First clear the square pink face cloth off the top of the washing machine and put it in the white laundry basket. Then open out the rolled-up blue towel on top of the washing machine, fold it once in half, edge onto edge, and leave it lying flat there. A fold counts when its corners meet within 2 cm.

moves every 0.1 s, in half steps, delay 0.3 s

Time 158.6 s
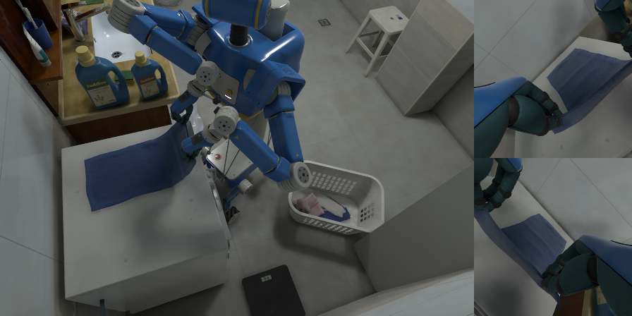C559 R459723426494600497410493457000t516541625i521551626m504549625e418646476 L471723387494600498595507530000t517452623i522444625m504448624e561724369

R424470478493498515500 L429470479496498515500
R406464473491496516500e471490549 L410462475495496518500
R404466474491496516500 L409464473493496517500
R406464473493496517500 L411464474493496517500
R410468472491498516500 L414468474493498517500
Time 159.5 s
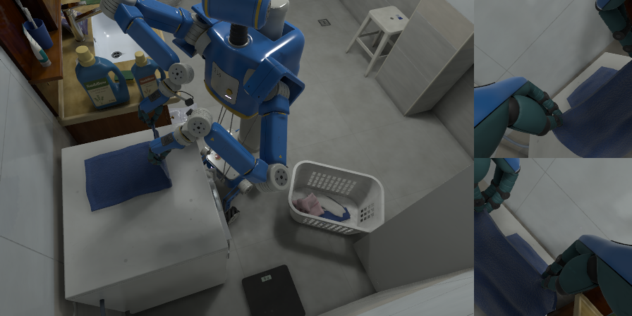C559 R429713416477597488414474456000t516541625i521551626m504549625e409645490 L443713377476597491591526532000t517453623i522444624m504448624e541722366

R407522472496498508500 L407522472496498508500
R409530473496498505500e478530508 L409532471497498507500
R414540474 L413540473
R417548475497498502500 L419548474499500506500
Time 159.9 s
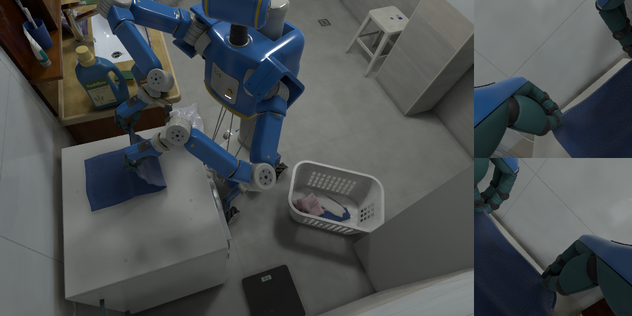C559 R411714410470594485417467456000t516541625i521551626m504549625e403649495 L426714371469594489589533532000t517453623i522444624m504448624e529723367

R422558476 L424556478
R428564477497500502500 L429564479
R436568478 L436570478
R443572481 L442574479
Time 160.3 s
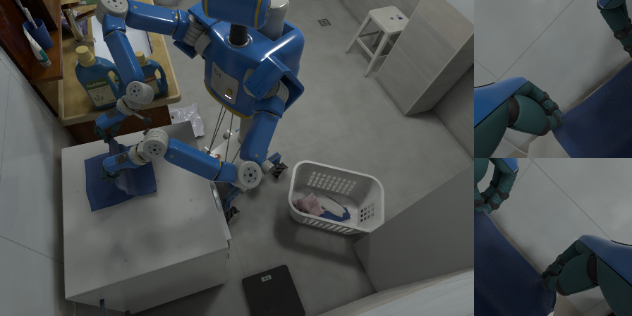C559 R390724403468593483418464455000t516541625i521551626m504549625e399656496 L405724364466593487587536532000t517453623i522444624m504448624e518725371

R453566484500500500500 L451568483
R460560489 L460560489
R470550492 L470550492
R478542493 L478544493500500500500
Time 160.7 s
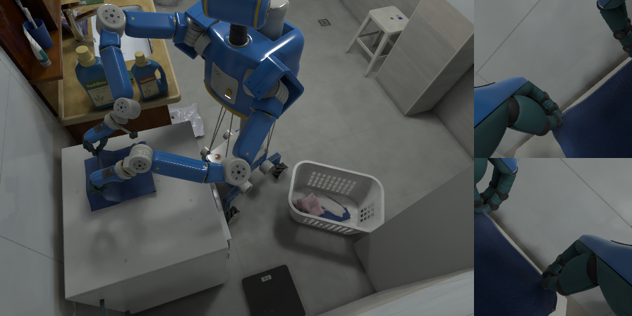C559 R376739398468593482418463456000t516541625i521551626m504549625e395666493 L391739360466593487587536532000t517453623i522444624m504448624e509728377

R482538495499500498500 L484538494
R485534496 L485534496499500498500
R492520498 L492520498
L498506501
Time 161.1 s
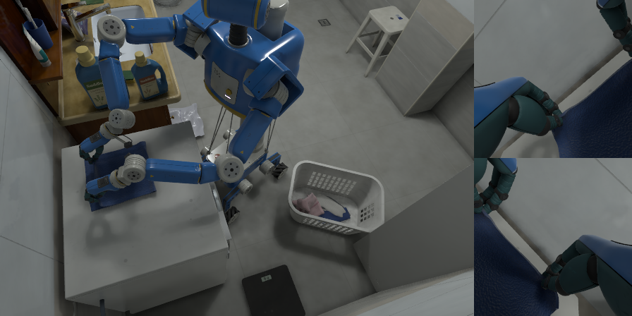C559 R370749396468593483418463456000t516541625i521551626m504549625e394674490 L385749358466593487587536532000t517453623i522444624m504448624e504730381

hold
hold
hold
hold
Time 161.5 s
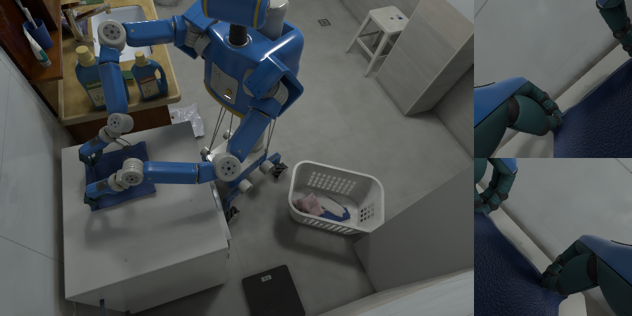C559 R368754396469593482418464456000t516541625i521551626m504549625e394678489 L383754357467593487588536532000t517453623i522444624m504448624e502731382

hold
R503496498 L502496499
L503496498
hold
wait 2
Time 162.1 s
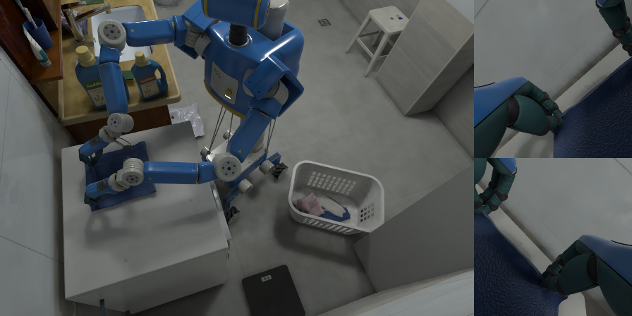C559 R368754396469593482418464456000t516541625i521551626m504549625e394678489 L383754357467593487588536532000t517453623i522444624m504448624e502731382

Rt503528486i498481491m501492495 Lt502479489i498514494m500507497
Rt501511494i499495497m500503498 Lt500496496i499503497m500497499
Rt500491499i500512500m499515500 Lt499517502i500491501m500487501
Rt500483500i500517500m499519501 Lt499523502i500487501
Rt500480501i500519500m499518501 Lt498524502i500488501m500483502
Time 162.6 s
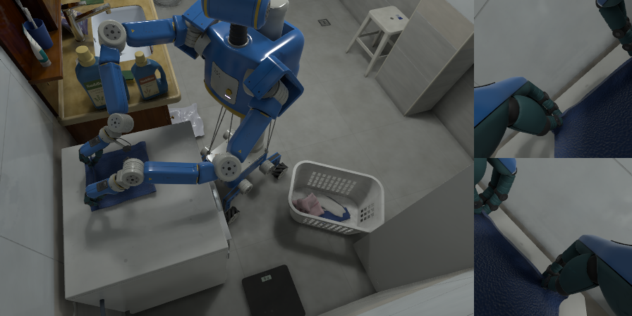C559 R368754395468593482418464456000t515541625i521551626m505549625e394678488 L383754357467593487588536532000t516453623i521444624m504448624e502731382

Rt500488501i500510500m500509500 Lt499512500i500494500m500491500
Rt500496500i500503499 Lt500504500m500496500
Rm500499500 Lt500499500
Rt500501500i500499500m500499500 Lt500499500
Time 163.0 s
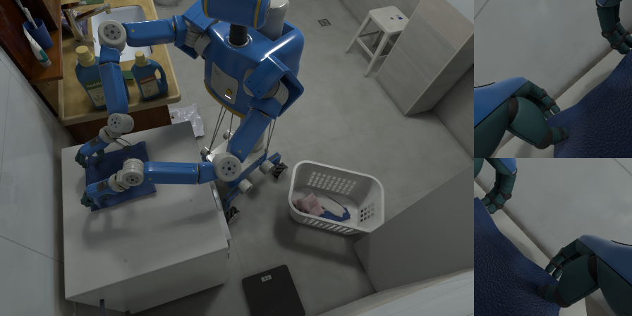C559 R368754395468593482418464456029t515525624i521570626m504569626e394678488 L383754356467593487588536532029t515475624i521431625m504432625e502731382

hold
R501484502499502503500 L501484502499500503500
R498462501497504507500 L500462500497504507500
R498446501497506509500 L499446498497506509500
R498440501495508511500 L499440498496508512500
R498452501496506508500e509474496 L499452498497506509500
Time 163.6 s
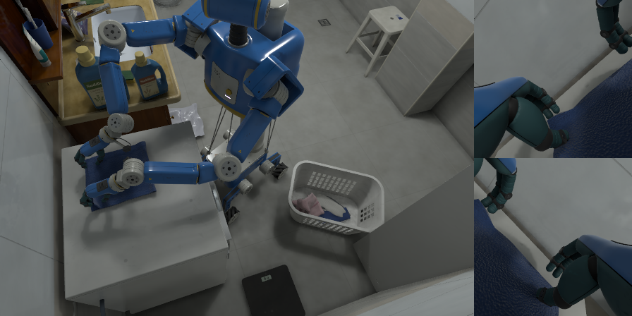C559 R368753395468593482418463456030t516524624i521569626m504569625e394678488 L383754357466593487587536532030t515476624i521430625m504430625e502731382

R500476500e505490494 L502476499
Re502500496
hold
hold
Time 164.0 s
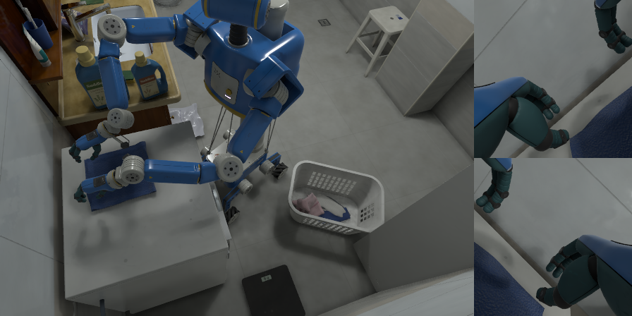C559 R367743395461590481419457461030t516524624i521569626m504569625e395672489 L382743356459590486586543527030t515476624i521430625m504430625e503728380

R532470512502500496500 L534470510502500496500
R566446522504500492500 L565444520503500491500
R584432527505500489500 L585434524505500489500
R586438526505500489500 L588438525505500489500e550480467
